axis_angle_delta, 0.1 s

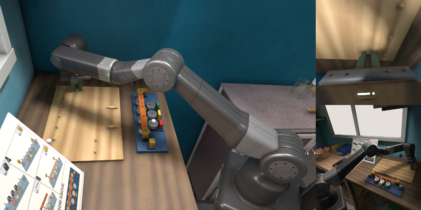R 855 -90 877, 13 -16 -98, 77 64 0, 15. Base. Camera 335 555 1509, 18 -75 -64, -92 -36 17

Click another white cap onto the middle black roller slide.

position: 0.0 0.0 0.2; rotation: 0.24 -0.97 0.03 0.1; gripper: 0.0
base: 0.0 0.0 0.0
